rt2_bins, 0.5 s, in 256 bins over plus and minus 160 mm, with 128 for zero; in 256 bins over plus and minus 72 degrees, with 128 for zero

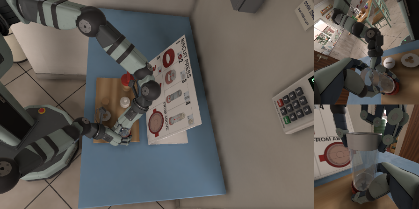R 580 89 25, 34 67 -66, 89 -45 0, 55, tips 13 1 105, 20 68 105, 5 70 105, -8 36 47. L 572 85 131, 0 1 -100, 35 94 1, 47, tips 13 -8 104, 20 -67 105, 5 -69 105, -8 -35 48. Base. Camera 650 -200 917, 1 48 -88, 91 35 20

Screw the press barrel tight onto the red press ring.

0 128 128 128 128 128 128 128 128 128 128 128 128 128 128 128 128 128 128 128 127 128 128 128 128 127 152 127 142 131 129 123 129 128 122 130 128 128 128 128 128 128
